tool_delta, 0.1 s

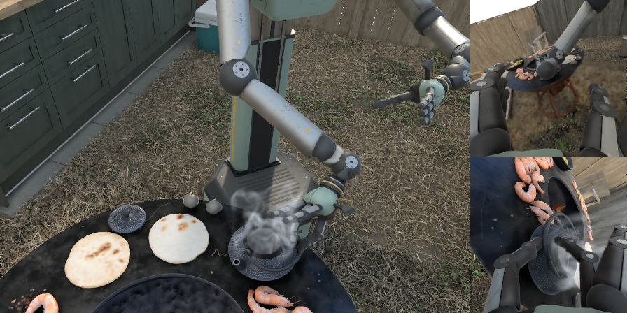R 184 765 568, -54 44 -72, -62 -78 -1, 17, tips 0 -18 145, 23 100 132, 0 17 147, -23 100 132. L 470 576 876, -83 13 -54, -46 39 80, 126, tips 0 76 145, 23 -74 147, 0 -74 147, -23 -74 147. Camera 850, 2 66 75, 100 -4 0

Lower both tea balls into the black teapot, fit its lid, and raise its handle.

R495492505499502493499t500500500i500503497m500500500r500503497 L500500500500500500500
